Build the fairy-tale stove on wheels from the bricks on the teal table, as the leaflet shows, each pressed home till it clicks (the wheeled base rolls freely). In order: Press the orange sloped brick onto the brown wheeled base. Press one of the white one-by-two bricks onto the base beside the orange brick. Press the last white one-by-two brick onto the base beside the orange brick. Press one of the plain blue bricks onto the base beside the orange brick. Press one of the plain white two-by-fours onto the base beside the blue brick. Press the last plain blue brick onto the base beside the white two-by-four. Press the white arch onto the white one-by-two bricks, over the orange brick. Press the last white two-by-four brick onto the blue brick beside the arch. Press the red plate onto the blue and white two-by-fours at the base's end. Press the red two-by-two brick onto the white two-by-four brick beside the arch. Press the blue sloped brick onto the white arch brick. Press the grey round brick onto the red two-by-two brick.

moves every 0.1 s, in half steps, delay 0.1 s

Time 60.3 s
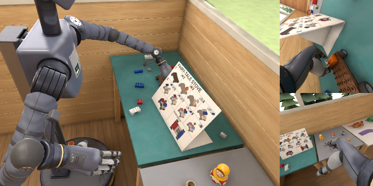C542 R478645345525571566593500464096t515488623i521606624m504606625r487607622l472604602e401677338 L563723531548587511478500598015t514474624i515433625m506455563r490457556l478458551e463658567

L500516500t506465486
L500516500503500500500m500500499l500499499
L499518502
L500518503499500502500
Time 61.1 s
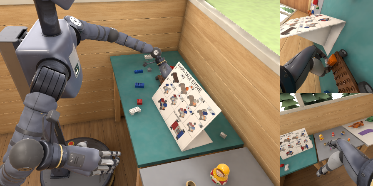C542 R477645345525571566593500464096t515488623i521606624m504606625r487607622l472604602e401677338 L563723531549587510478502598014t514473624i515433625m506455562r490457556l478458551e463659567

hold
hold
L499506502t505473490i505526490
L500500500t501491498i501509498
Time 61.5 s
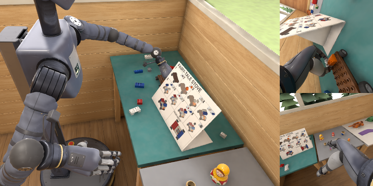C542 R477645345525571566593500464096t515488623i521606624m504606625r487607622l472604602e401677338 L563723531549587511478500598014t514473624i515433625m506455562r490457556l478458551e463658567

L500500500t500501500i499499500
Lt500502500i497498500
L499498502t500503500i499497500
L500496500t500503500i499497500
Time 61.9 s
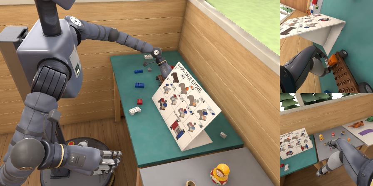C542 R478645345525571566593500464096t515488623i521606624m504606625r487607622l472604602e401677338 L562723531548587511478500598018t514476624i515431625m506455562r490457556l478458551e463658567

L500490500i500498500
L500482500t501504500i500497500m500501503r500501502l500501502
L500462500m500501506r500503504l500501503
L500448500t501502500m500500507r500502507l501502506
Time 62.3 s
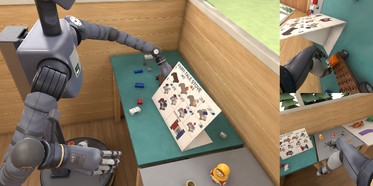C542 R478645345525571566593500464096t515488623i521606624m504606625r487607622l472604602e401677338 L562721531548587511478500598022t514479624i515428625m506455563r490457556l478458551e463657568

L500448500m500500506r500500504l501501503e499472514
L500460500m500500506r500500503e500478510
L501478498r500500502l500500502e502488504
hold
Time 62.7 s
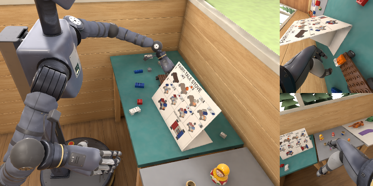C542 R478645345525571566593500464096t515488623i521606624m504606625r487607622l472604602e401677338 L562711531548587511478500598024t515481624i515426625m506456571r490459562l478460556e462652571

Lm500500501r500500502
Lm500500501r500500502l500500502
L497496500
L490480503499496504500
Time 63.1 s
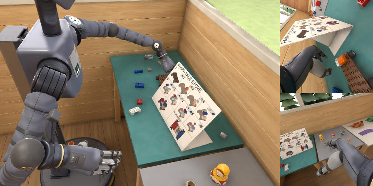C542 R478645345525571566593500464096t515488623i521606624m504606625r487607622l472604602e401677338 L563710531548587511478500598024t515481624i515426625m506456574r490459565l478460558e462651571

L482458504498492509500l501501501
L471436505495486516500
L464422507493482522500
L464422507490478525500
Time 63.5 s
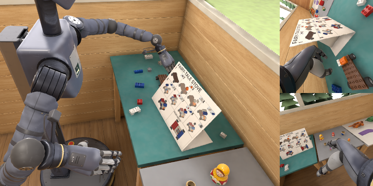C542 R478645345525571566593500464096t515488623i521606624m504606625r487607622l472604602e401677338 L558700532539591512471500596024t515481624i515426625m506456574r490459566l479461560e460647574

L467430507490476525500
L468438508488476526500e491460515
L471444508486476527500e494466511
L472452506485478526500
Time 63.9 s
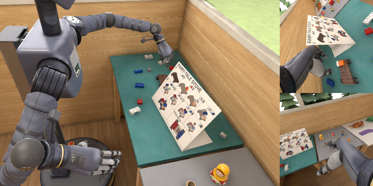C542 R478645345525571566593500464096t515488623i521606624m504606625r487607622l472604602e401677338 L550686534520598510454500589024t515481624i515426625m506456574r490459566l479461560e458638578

L474456508486478525500
L475458509484476523500
L477460507482476524500
L474462508482476524500
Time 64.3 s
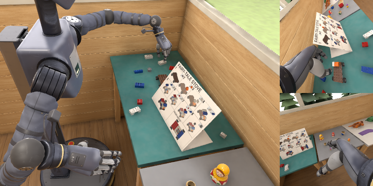C542 R478645345525571566593500464096t515488623i521606624m504606625r487607622l472604602e401677338 L543676535501600500440501580024t515481624i515426625m506456574r490459566l479461560e456634580

L475462509480476522500
L473464509480478520500
L473466509480478520500
L471466511480476520500
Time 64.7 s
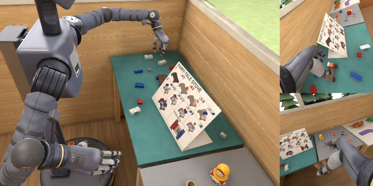C542 R478645345525571566593500464096t515488623i521606624m504606625r487607622l472604602e401677338 L537668536487598485427501568024t515481624i515426625m506456574r490459566l479461560e453632582

L470464510478476518500
L467464510477476517500
L463464512475476516500
L459462514473478515500
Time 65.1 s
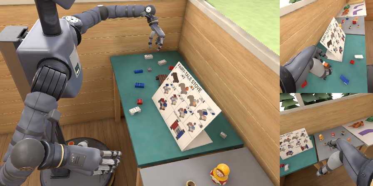C542 R478645345525571566593500464096t515488623i521606624m504606625r487607622l472604602e401677338 L530661538478591466416500554024t515481624i515426625m506456574r490459566l479461560e446630585

L453458514473478515500
L446454514475476513500
L438452515476476512500
L431456517477480510500
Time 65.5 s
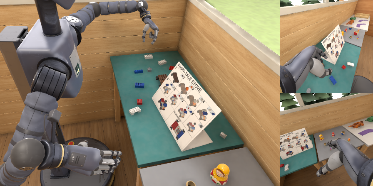C542 R478645345525571566593500464096t515488623i521606624m504606625r487607622l472604602e401677338 L518650540478579443407500536024t515481624i515426625m506456574r490459566l479461560e429626589

L429462516479484507500
L439480513485488503500
L453494509490494503500
L469504507495498504500
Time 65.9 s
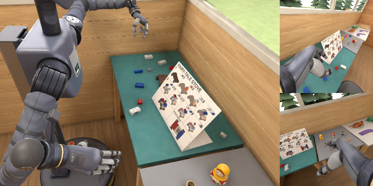C542 R478645345525571566593500464096t515488623i521606624m504606625r487607622l472604602e401677338 L506644542482572433404501527024t515481624i515426625m506456574r490459566l479461560e415622590

L484508505
L493506502500500500500
hold
hold
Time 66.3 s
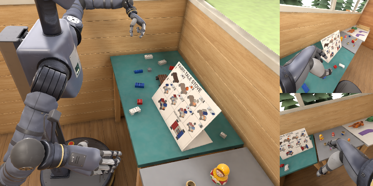C542 R478645345525571566593500464096t515488623i521606624m504606625r487607622l472604602e401677338 L503645543481571432404500527024t515481624i515426625m506456574r490459566l479461560e410620589

B503500500
B513500500
B528500500
B542500500
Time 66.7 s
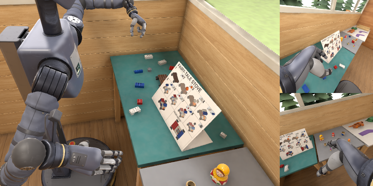C542 R480645345525571566593500464096t515488623i521606624m504606625r487607622l472604602e403677339 L505645543482571432404501527024t515481624i515426625m506456574r490459566l479461560e412620590

B552500499
B558500499
B561500499
B560500500
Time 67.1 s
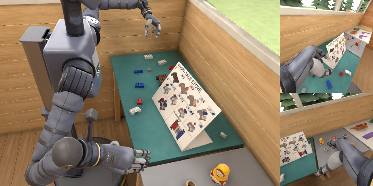C542 R504645347525571566593500464096t515488623i521606624m504606625r487607622l472604602e423677340 L529645545481571432404500527024t515481624i515426625m506456574r490459566l479461560e433620591

B555500500
B546500500
B534500500
B520500500
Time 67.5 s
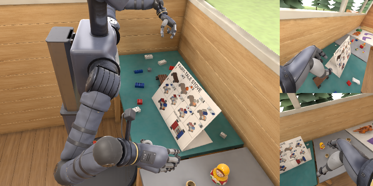C542 R527645348525571566593501464096t515488623i521606624m504606625r487607622l472604602e446677342 L552646547481571432404500527024t515481624i515426625m506456574r490459566l479461560e456620593

B507500498
B500500491
B499500480
R498500499 L501500498 B500500468
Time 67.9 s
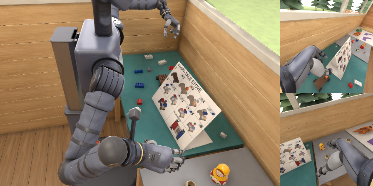C542 R527645348526571566593500463096t515488623i521606624m504606625r487607622l472604602e451677342 L555645545480571432404500529024t515481624i515426625m506456574r490459566l479461560e462620593

B500500457
L505502496 B500500447
R497500498 B500500439
L497498498 B500500432
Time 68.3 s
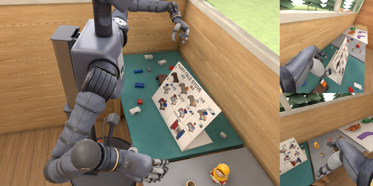C542 R512645339535571561587500451096t515488623i521606624m504606625r487607622l472604602e437677344 L567645531471571435409500541024t515481624i515426625m506456574r490459566l479461560e479620592

B500500426
L503500499 B500500422
B500500420
B500500420
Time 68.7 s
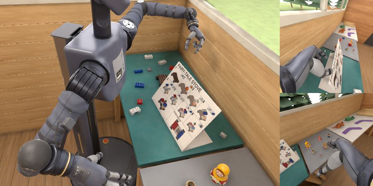C542 R485645329547571552574500433096t515488623i521606624m504606625r487607622l472604602e414677350 L581645504457571443420500560024t515481624i515426625m506456574r490459566l479461560e508620583

B500500422
B500500425
B500500430
B500500437
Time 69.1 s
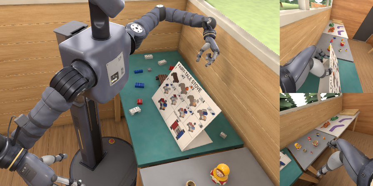C542 R456645326558571540557500418096t515488623i521606624m504606625r487607622l472604602e391677363 L589645474446571455436500577024t515481624i515426625m506456574r490459566l479461560e537620568

B500500446
B500500455
L498500502 B500500466
R502500500 B500500477
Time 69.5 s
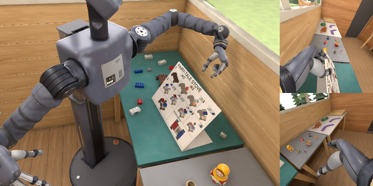C542 R436645327564571531543500410096t515488623i521606624m504606625r487607622l472604602e377677375 L591645453439571464449500586024t515481624i515426625m506456574r490459566l479461560e555620553

L500500504 B500500489
hold
R502498502
hold
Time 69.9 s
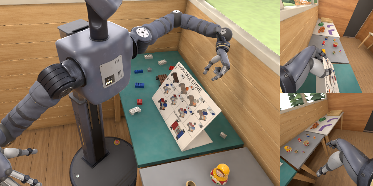C542 R433645328564571529541500409096t515488623i521606624m504606625r487607622l472604602e374677378 L591645450438571465451500587024t515481624i515426625m506456574r490459566l479461560e558620548

L500500500
hold
hold
L509518495500498498500t500504500i500495500
L523536487501498494500
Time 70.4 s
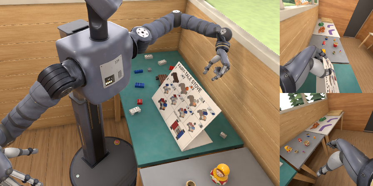C542 R433645328564571529541500409096t515488623i521606624m504606625r487607622l472604602e374677378 L591645450439571465451500587025t515481624i515426625m506456574r490459566l479461560e558620549

L540544467501498490500
L554546451498496486500i500499500
L561556444498492482500
L560566448499490476500
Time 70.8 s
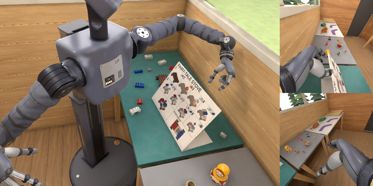C542 R433645328564571529541500409096t515488623i521606624m504606625r487607622l472604602e374677378 L600655442445575463449505586031t514484624i515422625m506456574r490459566l479461560e564623544

L555576459503488473500
L550584467505486473500
L545592474509484477500
L544596478512486480500
